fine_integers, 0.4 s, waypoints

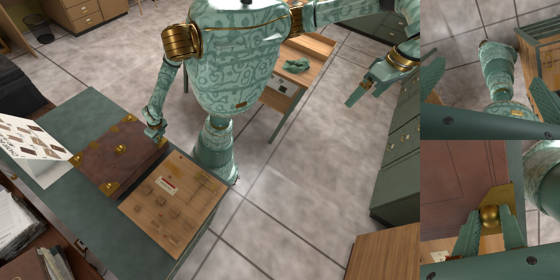R 27 -378 96, 0 0 -100, -53 85 0, 25. L 444 194 599, 1 0 -100, 0 -100 0, 110. Base. Camera 638 -447 1008, -46 29 -84, 41 91 8
2660,-37826,9582,8668,-30169,23,2537,44426,19421,59860,31381,3,79,11000,0,0,0

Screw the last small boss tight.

2662,-37841,9595,8560,-30202,20,3531,44434,19391,59832,31411,10,-5,11000,2,-14,10
